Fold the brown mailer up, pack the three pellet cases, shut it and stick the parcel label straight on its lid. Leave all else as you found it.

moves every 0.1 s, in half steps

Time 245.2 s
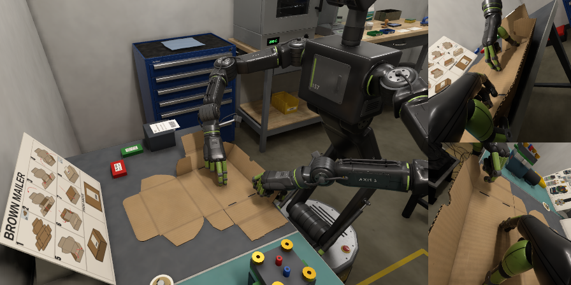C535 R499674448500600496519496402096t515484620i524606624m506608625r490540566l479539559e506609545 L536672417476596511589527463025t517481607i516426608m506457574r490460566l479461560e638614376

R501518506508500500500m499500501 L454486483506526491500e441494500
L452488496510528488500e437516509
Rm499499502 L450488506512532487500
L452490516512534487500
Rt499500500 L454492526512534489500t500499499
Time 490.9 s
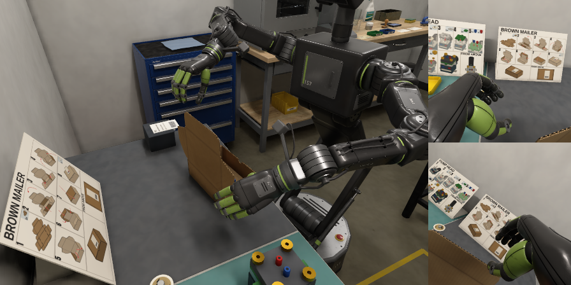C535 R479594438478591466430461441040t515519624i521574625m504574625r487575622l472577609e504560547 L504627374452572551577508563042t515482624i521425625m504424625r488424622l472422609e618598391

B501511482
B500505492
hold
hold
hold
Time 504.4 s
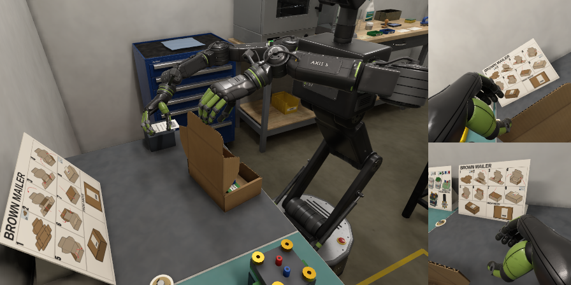C535 R447635463530572437413494451042t515518624i521575626m504575625r488576622l473578609e500598566 L496599417460591493581539543041t515481624i521425625m504426625r488425621l472423610e604568397

hold
R504498497
R503498495 L504500497
hold
R504496499
L504498499
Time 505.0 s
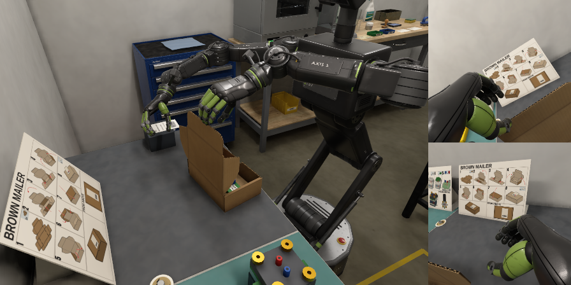C535 R447635462530572437413494451042t515518625i521576626m504575625r488576622l473578609e500598565 L496599417460591493581539543041t515481624i521425625m504426625r488425621l472423610e605568396

hold
R506498499 L504500499t500496500i500504500m500504500r500504500l500504500
R514496487500498500500 L508518500t500493500i500503500m500502500
R524496477 L515540501t500497500i500503500m500504500r500504500
R528496470500498500500 L514548499t500497500i500504500m500504500r500504500l500504500
R527496472e496488480 L510544498t500498500m500505500r500505500l500505500
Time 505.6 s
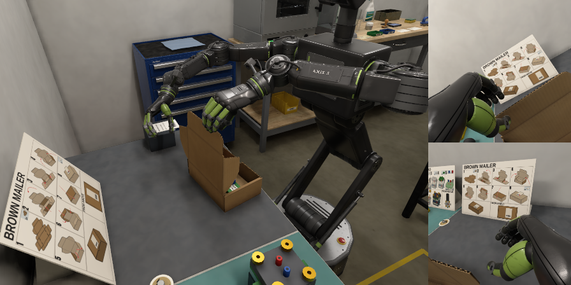C535 R450635458531572438414494450042t515518625i521576626m504575625r488576622l473578609e499598564 L498606416460591493581539543032t515476624i521429625m504430625r488430621l472428610e606572395

R517496482 L504538501i500504500m500505500r500505500l500505500e497516496
R507496494 L502532500t500497500i500504500m500505500r500505500l500505500e494510499
L500514502t500497500i500504500
Li500504500
L502498502t499497500
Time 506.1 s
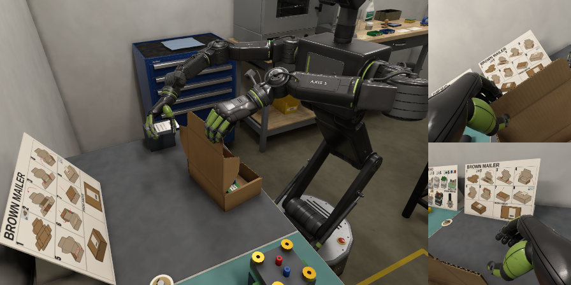C535 R452635455531572438414494450042t515518625i521576626m504575625r488576622l473578609e499596562 L498613417460591493581539543021t516473624i521436625m504437625r488436621l472435610e605575394

Lt499497500i500504500m500505500r500505500l500506500
Lt500497500i500504500
Lt500496500i500504500m500505500r500505500l500506500
Li500504500m500505500r500505500l501506500
Lt500497500i500504500m500505500r500505500l501506500
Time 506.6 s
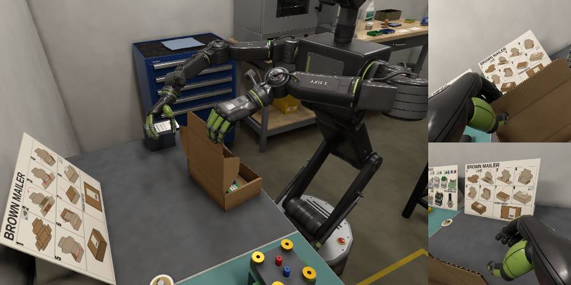C535 R452635455531572438414494450042t515518625i521576626m504575625r488576622l473578609e499596562 L498613417460591493581539543011t515468624i521441625m504443625r488442622l472442610e605575394

Lt500497500i500505500m500505500r500505500l500505500
Lt500496500i500505500m500505500r500505500
Lt500496500i500505500
Lt500496501i500505500
Lt500499500i500501499r500502500l501501500
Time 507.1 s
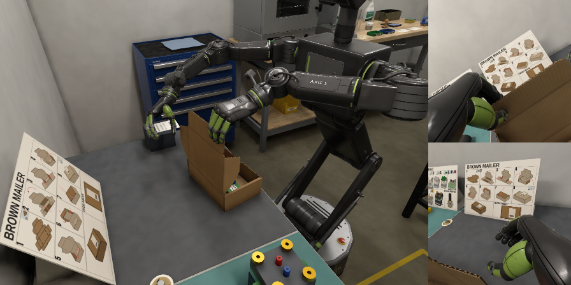C535 R452635455531572438414494450042t515518625i521576626m504575625r488576622l473578609e499596562 L498613417460591493581539543001t515464625i521446626m504449626r488449622l472447610e605575394

Lt501488496i499507497m501504498r500504500l501504500
Lt503477489i499513493m501507496
Lt504470485i498517492m501509495
Lr501506497
Li496517492m500509495l501502499
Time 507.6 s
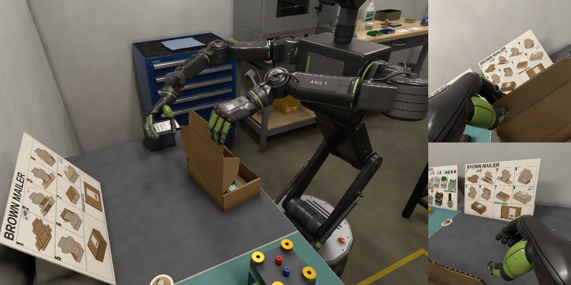C535 R452635455531572438414494450042t515518625i521576626m504575625r488576622l473578609e499596562 L498613416460591493581539543000t519462624i528449625m505450625r487452622l473451610e605575394

Lt500471486m500508496l500502499
Lt500471486i493517492
Lr502506497l501501499
hold
R502498502 L502494502
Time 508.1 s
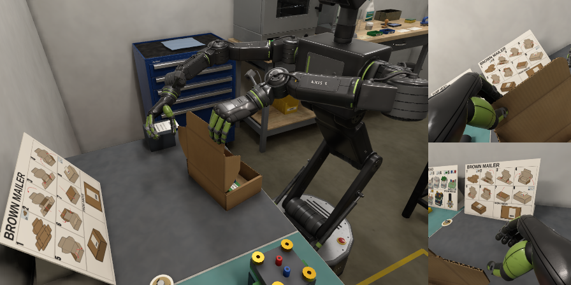C535 R452635455531572438414494450042t515518625i521576626m504575625r488576622l473578609e499596562 L498613416460591493581539543000t517460623i521447625m504450625r488453622l473452608e605575394

R503498504
Lt500472486r501504498l501500500
L502494502
hold
hold
L502500500
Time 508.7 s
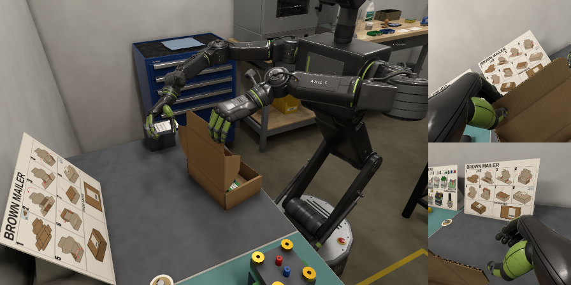C535 R452635456531572438414494450042t515518625i521576626m504575625r488576622l473578609e499596563 L498613417460591493581539543000t517461623i521448625m504450625r488452622l473452609e605575394

L500506498
L497512496500498500500
L497516496t499473486l502500500
L497518496
L500518498500498498500
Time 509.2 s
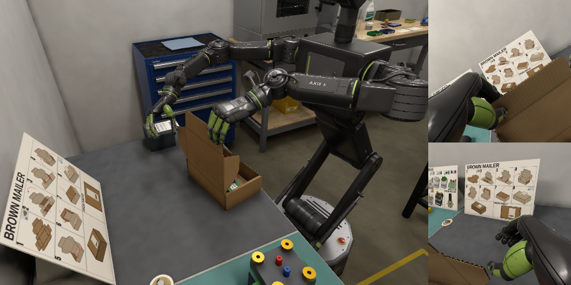C535 R453635456531572438414494450042t515518625i521576626m504575625r488576622l473578609e499596563 L497613416459591492581540543000t517460623i521447625m504450625r488452622l473451609e605576394

hold
Lt498474487m501509495r501505497
R502498500 L502518500
R508498490500498500500 L502520500
R521498473500494500500
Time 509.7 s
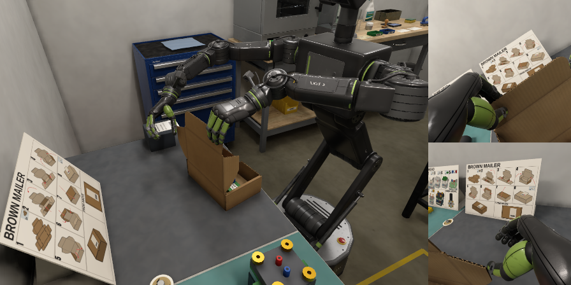C535 R454635454532572438414494449042t515519625i521576626m504575625r488576622l473578609e499596562 L496613416459591492581540544000t517460623i521447625m505450625r488452621l473451609e604576394

R531500473500494500500
R538500496500496500500
R542498516
R548496523t501498500
R550496516
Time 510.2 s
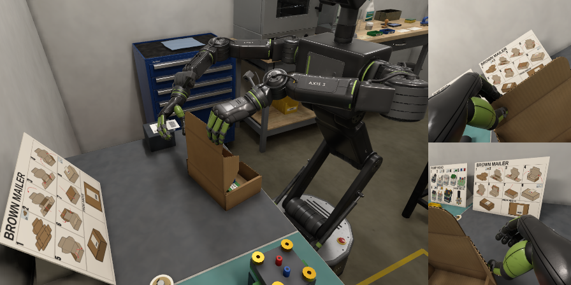C535 R464635455533572439416494447039t515522624i521576626m504575625r488576622l473578609e500593566 L497613416459591492581540544000t517460623i521447625m505450625r488452621l473451609e604576394

R552498503t500496500 Lt497474487l502501499
R550500487i500499500m500499501r500499500l500499500e502470500
R546500474t501493500
R538498466t501500500i500497499m500501500r500496500l500496500 Lt497474488l502500500
R528498466t502510499i500494499m500499499
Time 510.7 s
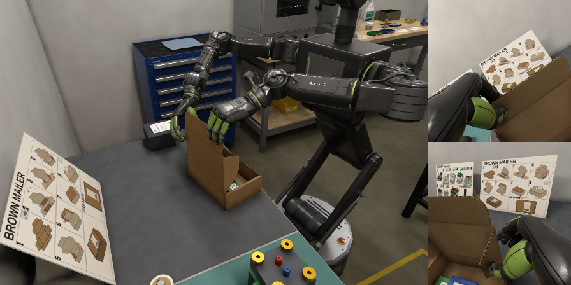C535 R475635451533572439416494447039t513520624i521573625m504575625r488574622l473576609e500587566 L496613416459591492581540544000t517460623i521447625m505450625r488452621l474450609e604576394

R520498469t503520496i500490498m500496498r500495500l500495500
R515498474t504528492i500486497m500493498
R511498475t504524492
R511500475t503518493i500486496m500495499
R510498481t502509497i499487497
